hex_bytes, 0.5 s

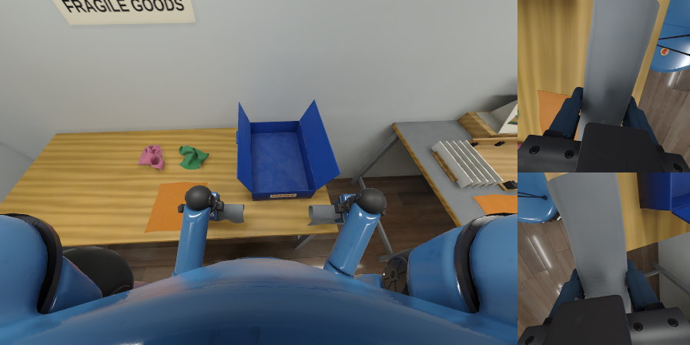R 326 689 237, 1 98 18, 1 -18 98, 56. L -174 689 245, 0 98 18, -2 18 -98, 55. Base. Head 0 58. Camera 837, 0 85 53, 100 0 0

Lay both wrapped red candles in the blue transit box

8008018048008008008688027FD807800800800855800800800800800
